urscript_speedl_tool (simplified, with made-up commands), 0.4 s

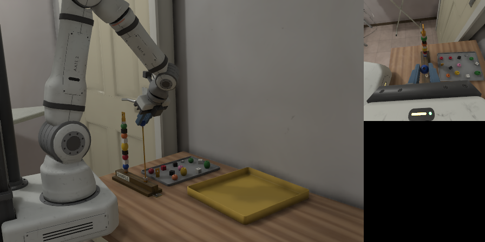R -149 349 1408, -44 75 49, 75 1 66, 22. Base. Camera 614, -1 24 97, 100 3 0

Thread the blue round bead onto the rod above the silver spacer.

speedl(in_tool([-0.013, 0.001, 0.015, 0.00, 0.00, 0.00]), a=5)
rq_move(212)
set_base([0.000, 0.000, 0.000])
